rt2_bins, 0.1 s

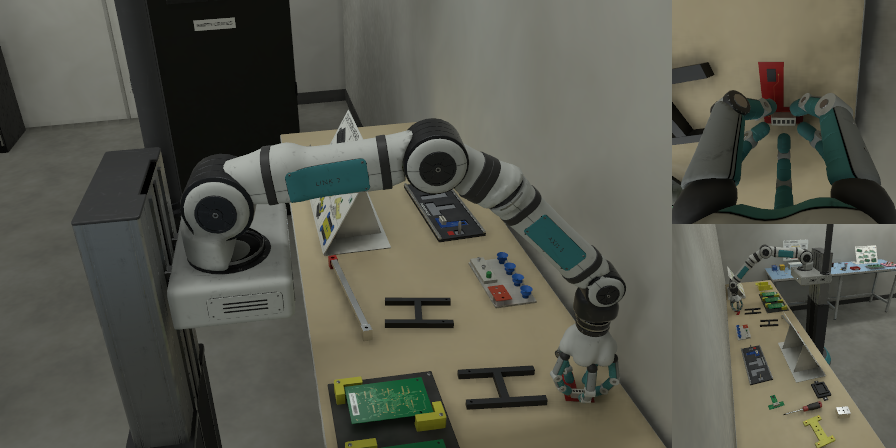R 717 -67 27, 0 0 -100, 37 -93 0, 37, tips 0 -28 146, 24 -8 145, 15 21 145, -15 21 146, -26 -8 146. Base. Camera 168 -978 977, 7 86 -50, 99 -11 -5

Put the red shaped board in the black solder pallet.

0 128 128 127 128 128 128 189 128 128 128 130 127 129 129 130 129 126 130 130 126 127 130 128 128 128
